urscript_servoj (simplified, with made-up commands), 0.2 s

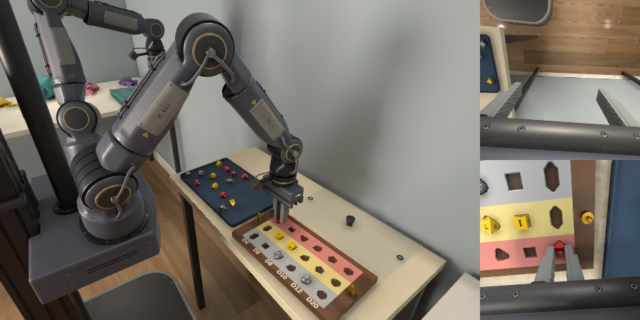R joints -2 39 -21 101 -11 37 -11, 460 -307 812, 0 0 -100, -8 100 0, 14. L joints -12 2 -20 103 -20 73 -3, 371 329 1039, 0 0 -100, 0 100 0, 110. Torso joints 486. Base. Camera 32 -793 1363, 46 74 -49, 84 -53 -2
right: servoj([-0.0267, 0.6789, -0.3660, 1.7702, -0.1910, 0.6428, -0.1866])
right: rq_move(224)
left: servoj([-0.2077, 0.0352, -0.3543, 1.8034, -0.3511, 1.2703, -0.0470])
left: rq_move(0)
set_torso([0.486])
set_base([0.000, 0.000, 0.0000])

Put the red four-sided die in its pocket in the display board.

right: servoj([-0.0258, 0.6817, -0.3649, 1.7667, -0.1909, 0.6440, -0.1890])
right: rq_move(189)
set_base([0.000, 0.000, 0.0002])
